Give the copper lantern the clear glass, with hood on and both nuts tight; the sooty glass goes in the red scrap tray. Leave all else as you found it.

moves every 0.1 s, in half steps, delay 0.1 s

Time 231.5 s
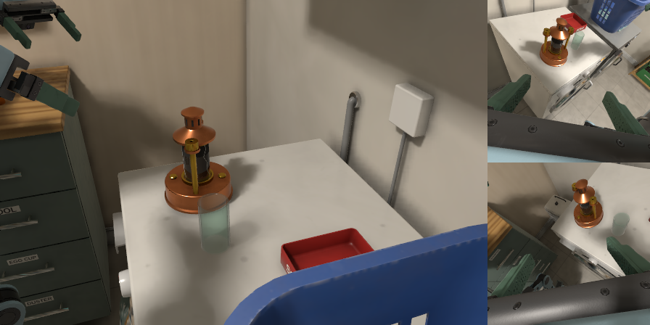C531 R429551375522566572590514460110e421575288 L394559473567555450445491417110e300563540

hold
B501500496
B505501486
B510502472
B516503458
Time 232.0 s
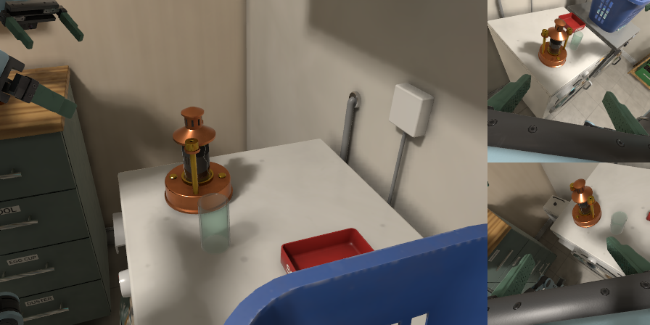C531 R429551373524566571589513457110e420575287 L396559471565555448443491418110e303563541

B520504447
B523504438
B525504432
B527504428
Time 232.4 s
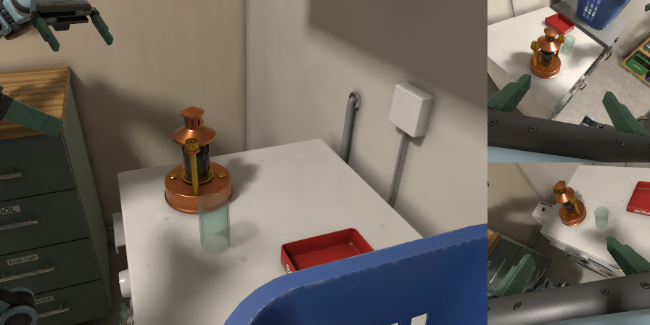C531 R430551362536566566581513443110e408575279 L415559465556555438430491429110e332563548

B527504427
B526504429
B524504434
B522503441
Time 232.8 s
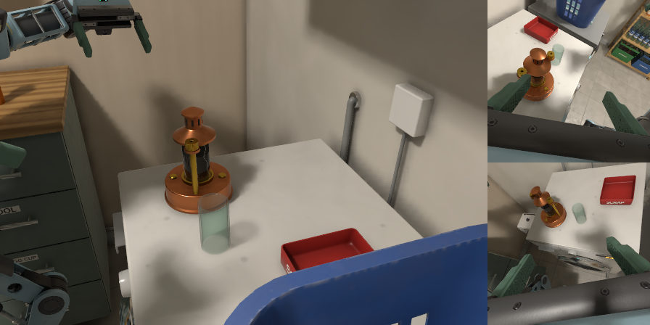C531 R429551348549566557566514426110e389575271 L437559451541556427416491446110e374563550

B518503450
B513502463
B509502476
B504501490
